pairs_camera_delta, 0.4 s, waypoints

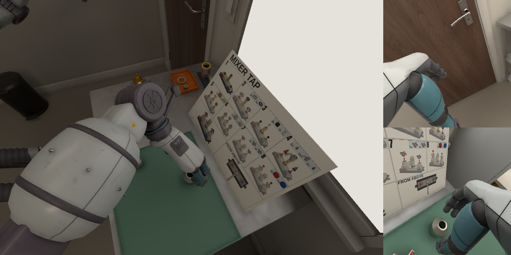R -13 117 542, -2 51 86, 73 60 -33, 62, tips 21 17 153, 34 99 154, 9 99 155. L -444 -639 864, -2 52 85, -91 34 -23, 119, tips 22 14 152, 30 -130 154, 6 -130 154. Base. Camera 618, 2 -52 -85

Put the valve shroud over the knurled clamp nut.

R: position x=+6 y=+12 z=-1 rotation rx=-0.6 ry=+1.7 rz=+2.6 grip=+1 thumb thumb_x=+0 thumb_y=+0 thumb_z=+0 index index_x=+0 index_y=+0 index_z=+0 middle middle_x=+0 middle_y=+0 middle_z=+0 | L: position x=+0 y=+0 z=-1 | base forward=+0 left=+0 turn_left=+0.0
